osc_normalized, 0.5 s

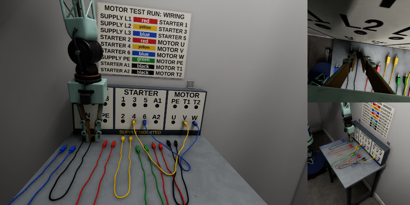R 654 -216 26, 13 6 -99, 42 -91 0, 22. Base. Camera 155 -617 337, 93 27 -24, 29 -95 7

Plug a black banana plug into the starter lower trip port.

[0.003, -0.002, 0.003, -0.004, -0.001, 0.000, 0.99, 0.000, 0.000, 0.000]
